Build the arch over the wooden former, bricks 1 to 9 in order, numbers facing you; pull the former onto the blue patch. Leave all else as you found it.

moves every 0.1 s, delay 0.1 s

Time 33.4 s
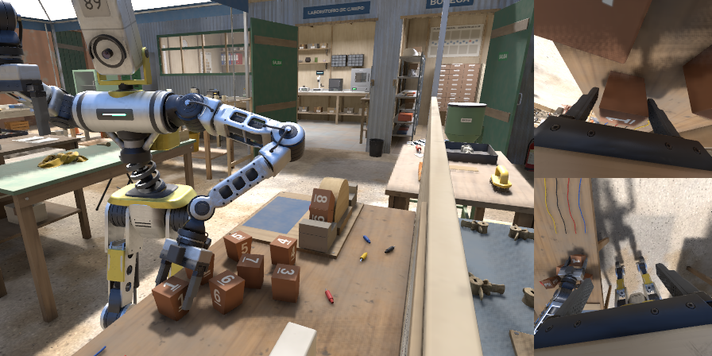C518 R375530417500600500402500521110e320487462 L444624409472584453585499448082e513546469

hold
L500500500500500500460
L500500500500500500460
L500500500500500500460
L501500500500500500460
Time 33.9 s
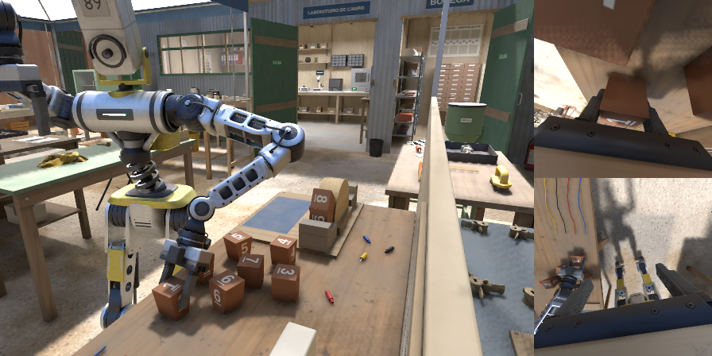C518 R375530417500600500402500521110e320487462 L444625409472584453585500448058e514546469

L500500500500500500490
L500500500500500500490
L500497500500500500490
L500492500
L500481499
L500467500
L500456500
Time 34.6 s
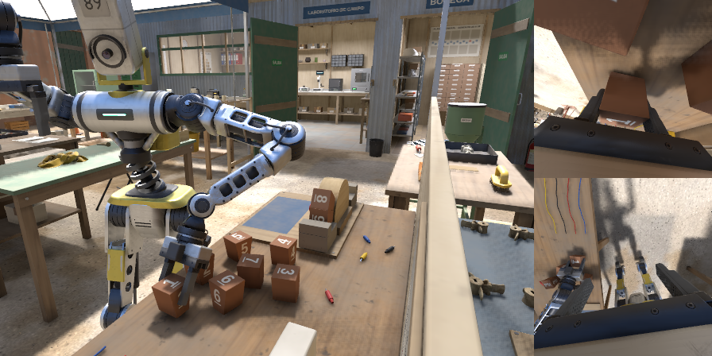C518 R375530417500600500402500521110e320487462 L444619409472584454585500448058e515542471

L500452500
L500458500
L500470500
L500483500
L499493500
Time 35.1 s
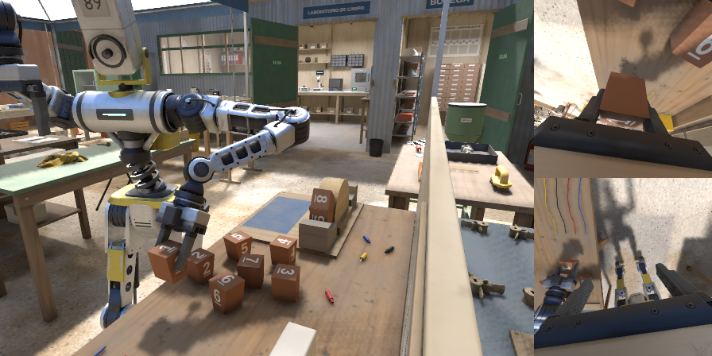C518 R375530417500600500402500521110e320487462 L444599409472584454585500448058e517534474

hold
hold
hold
B497500500
B489500500
B478500500
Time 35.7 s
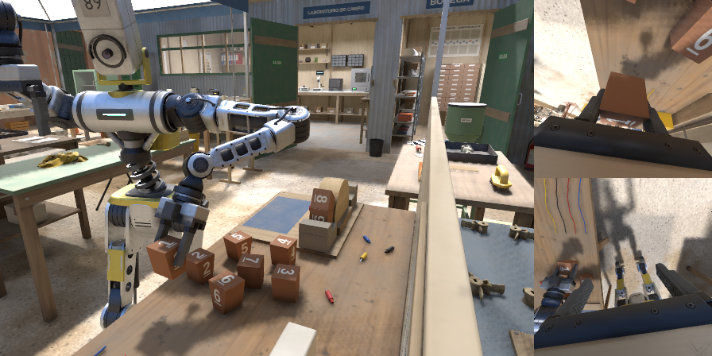C518 R375530418500600500402500521110e320487464 L444598409472584454585500448058e518535476

L501498502 B466500500
B455500500
B447500501
B441500501
B437500500
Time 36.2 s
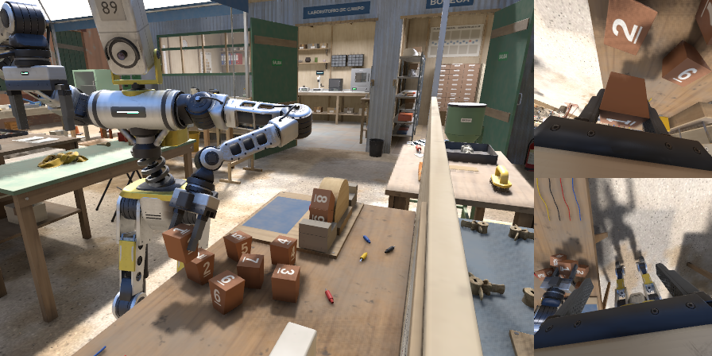C518 R380530440500600500402500521110e326487488 L449598431472584454585500448058e523534500

B434500500
B435500500
B438500500
B443500500
B450500500
